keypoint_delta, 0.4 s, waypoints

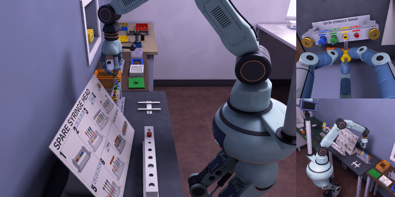R -148 446 1019, 0 100 0, -59 0 -81, 13, tips 0 -13 146, 12 7 146, -14 8 146. Base. Camera 1452, 1 49 87, 100 -1 0

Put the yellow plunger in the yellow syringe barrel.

R500524502494500487509500508t500506497i490494495m510495495 B500500500
